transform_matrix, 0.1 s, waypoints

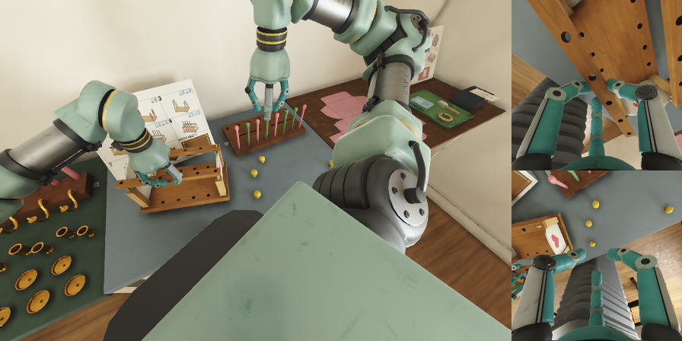R 339 -370 322, 0 0 -100, -97 -23 0, 38, tips 0 -27 147, 23 13 146, -23 13 147. L 447 -72 185, 0 -3 -100, 81 -58 2, 24, tips 0 25 147, 13 -9 146, -17 -10 146. Base. Head -46 54. Camera 76 -55 607, 40 -42 -81, -72 -70 0
right matrix: 0.228 -0.974 -0.002 0.339 -0.974 -0.228 0.003 -0.370 -0.004 0.001 -1.000 0.322; gripper: 0.038; thumb: 0.000 -0.027 0.147; index: 0.023 0.013 0.146; middle: -0.023 0.013 0.147
left matrix: 0.581 0.814 0.001 0.447 0.813 -0.581 -0.027 -0.072 -0.022 0.017 -1.000 0.185; gripper: 0.024; thumb: 0.000 0.025 0.147; index: 0.013 -0.009 0.146; middle: -0.017 -0.010 0.146
base: 0.000 0.000 0.000
head: -0.799 0.948

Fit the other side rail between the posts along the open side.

right matrix: 0.229 -0.973 -0.001 0.339 -0.973 -0.229 0.014 -0.370 -0.014 -0.002 -1.000 0.322; middle: -0.024 0.013 0.147
left matrix: 0.581 0.814 0.001 0.446 0.813 -0.581 -0.028 -0.072 -0.022 0.017 -1.000 0.174; gripper: 0.009; thumb: 0.000 0.019 0.145; index: 0.012 -0.004 0.145; middle: -0.017 -0.007 0.145
head: -0.783 0.949
